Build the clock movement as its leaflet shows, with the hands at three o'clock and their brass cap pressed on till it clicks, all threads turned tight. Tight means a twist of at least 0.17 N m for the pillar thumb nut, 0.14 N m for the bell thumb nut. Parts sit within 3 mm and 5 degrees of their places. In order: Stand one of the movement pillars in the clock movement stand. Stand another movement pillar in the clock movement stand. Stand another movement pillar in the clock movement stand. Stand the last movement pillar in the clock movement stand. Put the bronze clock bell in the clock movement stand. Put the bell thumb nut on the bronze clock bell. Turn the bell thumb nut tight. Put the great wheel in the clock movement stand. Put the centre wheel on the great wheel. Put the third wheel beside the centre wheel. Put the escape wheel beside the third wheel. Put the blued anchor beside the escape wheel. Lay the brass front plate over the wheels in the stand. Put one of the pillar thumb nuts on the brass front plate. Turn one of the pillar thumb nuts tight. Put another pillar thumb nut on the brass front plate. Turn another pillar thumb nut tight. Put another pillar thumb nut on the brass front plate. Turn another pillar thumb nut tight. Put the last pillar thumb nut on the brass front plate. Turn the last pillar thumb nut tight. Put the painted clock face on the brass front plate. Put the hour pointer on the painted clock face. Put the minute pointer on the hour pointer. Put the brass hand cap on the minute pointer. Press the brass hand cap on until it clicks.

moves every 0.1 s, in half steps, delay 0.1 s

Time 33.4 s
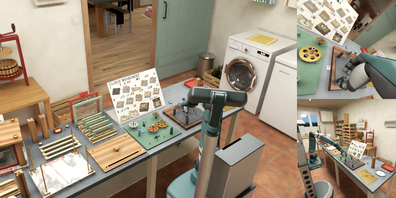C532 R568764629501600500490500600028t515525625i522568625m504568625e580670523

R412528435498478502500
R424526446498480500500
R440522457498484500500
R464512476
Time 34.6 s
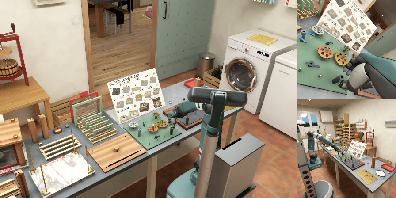C532 R546773614500600500471500596028t515525625i522568625m504568625e579670518

R500522500
R500508500
hold
Rt500506500i500496500m500495500
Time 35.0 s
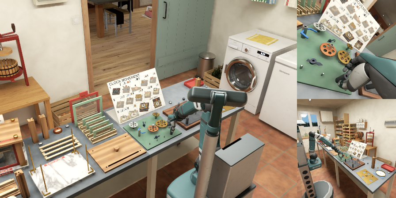C532 R546778614500600500470500596028t515525625i522568625m504568625e578670522

hold
Rt500506500i500496500m500495500
Rt500505500i500496500m500495500
Rt500505500i500496500m500495500
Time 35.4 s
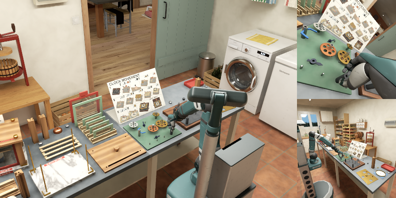C532 R546778614500600500470500596017t515531625i521564625m504563625e578670521

Rt500505500i500496500m500495500
Rt500500499i500495500m500499500
Ri500495500
Ri500495500
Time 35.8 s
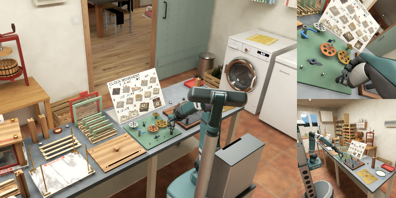C532 R546778614500600500470500596012t515533625i522559626m504560626e578670521

Rt500506499i499500499m500497499
Rt501510498i499499499m500496499
hold
Ri500496499
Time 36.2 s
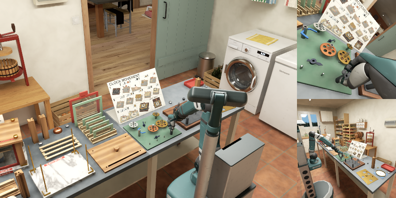C532 R546778614500600500470500596010t515534624i521559625m503559626e578670521

Rm501496498
Ri500495498
hold
Rt500508498
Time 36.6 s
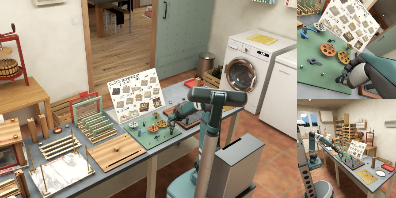C532 R546778614500600500470500596009t516535624i521558625m504559626e578670521

R500496500m500496498
R500476500
R503454504500502500500
R511448520500506500500t500509497
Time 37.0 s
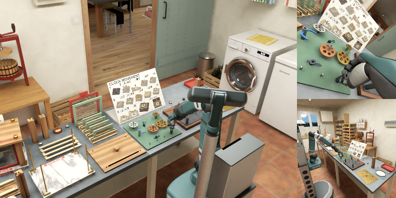C532 R546775614500600500470500596009t516535624i521558625m504559625e578670520

R523456541500510500500i499495498m501495498
R537466567500512500500t500510497
R550468581500516500500i499494498
R558470592500516500500
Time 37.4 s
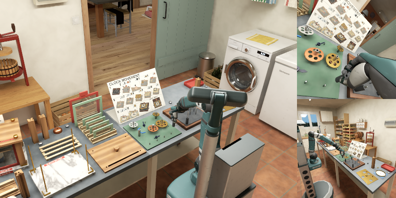C532 R551767623500600500477500597009t516535624i521558625m504559625e579670520

R558470594502516500500
R558470594502514500500
R560468593502514500500
R560468593500514500500
